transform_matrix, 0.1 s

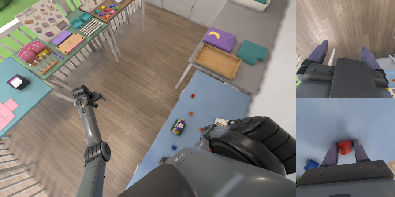R -60 -24 773, 0 0 -100, 15 99 0, 44. L 607 188 979, 0 0 -100, 0 -100 0, 94. Base. Camera 205 -28 1731, 27 -17 -95, -53 -85 0
right matrix: -0.989 0.146 0.000 -0.060 0.146 0.989 -0.004 -0.024 0.000 -0.004 -1.000 0.773; gripper: 0.044
left matrix: 1.000 0.000 0.000 0.607 0.000 -1.000 0.000 0.188 0.000 0.000 -1.000 0.979; gripper: 0.094
base: 0.000 0.000 0.000

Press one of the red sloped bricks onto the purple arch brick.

right matrix: -0.989 0.147 0.000 -0.059 0.147 0.989 -0.003 -0.023 0.000 -0.003 -1.000 0.772; gripper: 0.004
left matrix: 1.000 0.000 0.000 0.607 0.000 -1.000 0.000 0.188 0.000 0.000 -1.000 0.980
